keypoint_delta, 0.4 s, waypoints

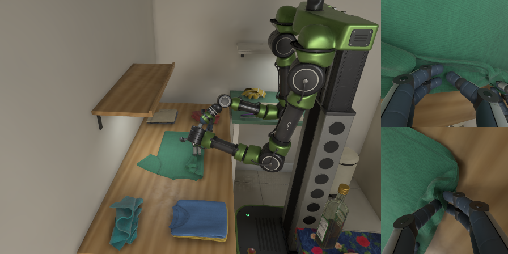R 63 854 1360, -24 97 3, 87 20 45, 0, tips 0 -11 147, 12 5 148, -12 6 148. L 26 868 1223, 3 94 34, -5 -33 94, 5, tips 0 12 145, 12 -10 147, -12 -11 147. Base. Camera 891, 0 51 86, 100 1 0

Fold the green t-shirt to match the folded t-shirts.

R498501500t500528484i500477488m500478488 L500501500500498505500501496t500500500i500498500m500500500 B500500500
